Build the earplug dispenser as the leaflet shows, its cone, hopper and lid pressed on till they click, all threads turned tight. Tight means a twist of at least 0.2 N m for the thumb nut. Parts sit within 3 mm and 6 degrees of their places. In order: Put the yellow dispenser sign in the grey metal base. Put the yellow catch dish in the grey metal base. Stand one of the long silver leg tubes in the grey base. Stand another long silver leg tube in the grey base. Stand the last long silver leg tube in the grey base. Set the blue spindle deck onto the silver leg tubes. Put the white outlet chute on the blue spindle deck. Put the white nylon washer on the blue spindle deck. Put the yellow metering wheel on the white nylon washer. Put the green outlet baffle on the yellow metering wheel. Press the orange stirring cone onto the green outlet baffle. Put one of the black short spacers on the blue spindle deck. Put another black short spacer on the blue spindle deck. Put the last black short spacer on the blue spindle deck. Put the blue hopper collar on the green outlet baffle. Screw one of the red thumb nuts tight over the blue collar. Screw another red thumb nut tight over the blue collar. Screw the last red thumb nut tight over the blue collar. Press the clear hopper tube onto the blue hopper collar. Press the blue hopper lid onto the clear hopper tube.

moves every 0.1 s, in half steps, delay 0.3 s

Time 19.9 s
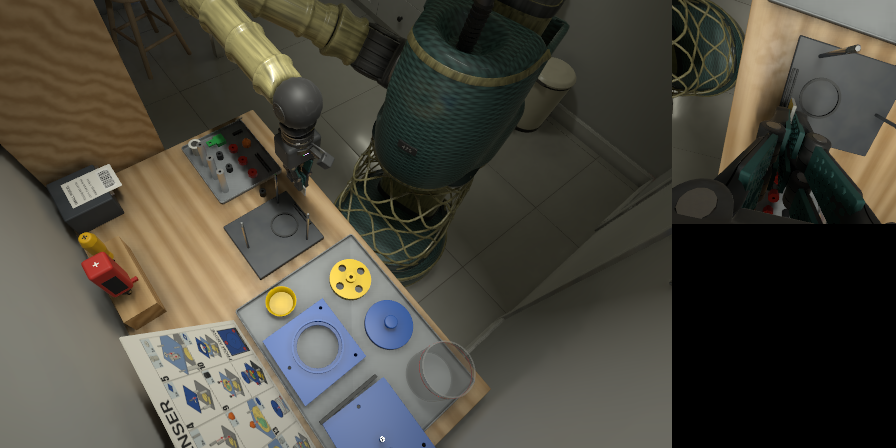C562 R498684370500600501421500439002e429620468

R498558500e489528491
R498532502
R500514502
hold
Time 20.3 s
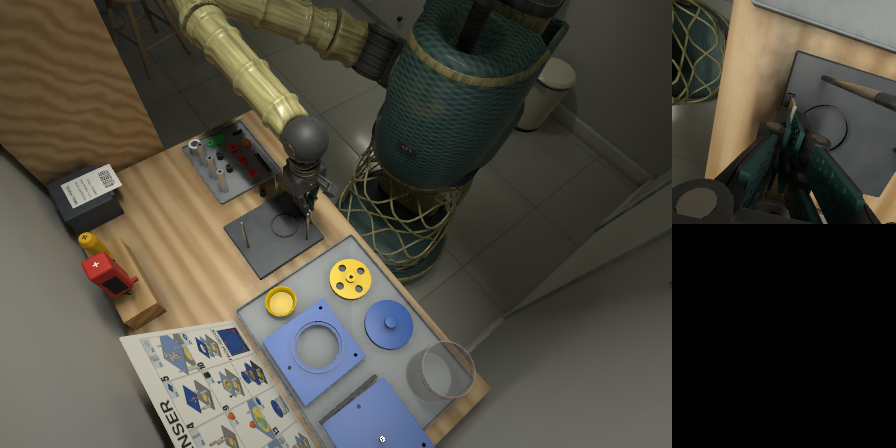C562 R500700367500600500421500439002e427625462

R500500500
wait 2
R500504502
R498508504498500500500
R498506504
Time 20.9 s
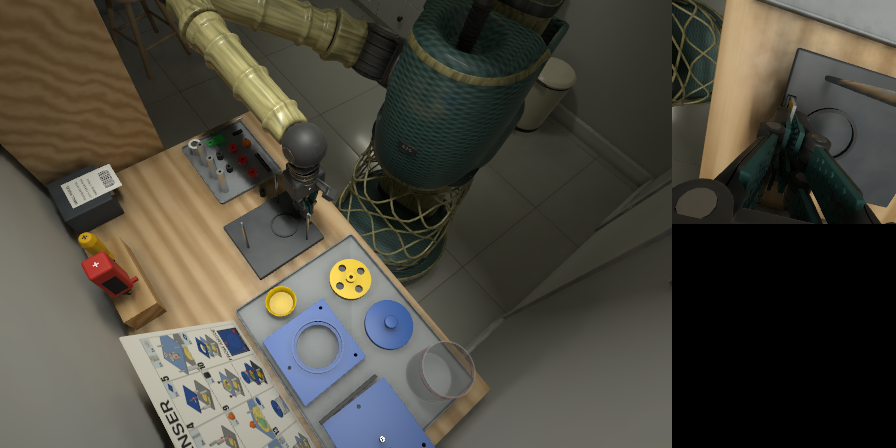C562 R500702368500600500421500439002e426626462

R500502502498498498500
hold
R500502500500500500500
hold
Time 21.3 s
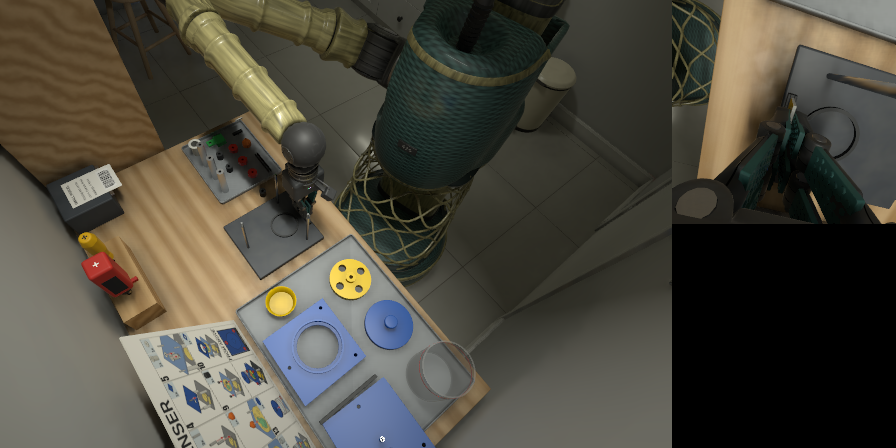C562 R499703368500600499421500439002e426627463

R502500500
hold
R502500500
R502502502
